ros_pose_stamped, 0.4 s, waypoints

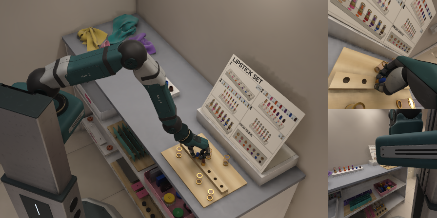R 265 -528 43, 0 0 -100, 34 -94 0, 11, tips 15 32 124, 24 57 125, 7 59 125. Base. Camera -798 -753 1401, 66 24 -71, 35 -94 1
pose: {position: {x: 0.2650, y: -0.5279, z: 0.0427}, orientation: {x: -0.985, y: -0.172, z: 0.001, w: 0.001}}
gripper: {position: 0.0109}
thumb: {thumb_x: 0.0152, thumb_y: 0.0321, thumb_z: 0.1243}
index: {index_x: 0.0238, index_y: 0.0570, index_z: 0.1254}
middle: {middle_x: 0.0066, middle_y: 0.0590, middle_z: 0.1251}
base: {forward: 0.0000, left: 0.0000, turn_left: 0.000}

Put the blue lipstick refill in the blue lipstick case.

pose: {position: {x: 0.2659, y: -0.5275, z: 0.0534}, orientation: {x: -0.985, y: -0.172, z: 0.001, w: 0.001}}
gripper: {position: 0.0000}
thumb: {thumb_x: 0.0164, thumb_y: 0.0490, thumb_z: 0.1187}
index: {index_x: 0.0223, index_y: 0.0491, index_z: 0.1225}
middle: {middle_x: 0.0063, middle_y: 0.0510, middle_z: 0.1220}
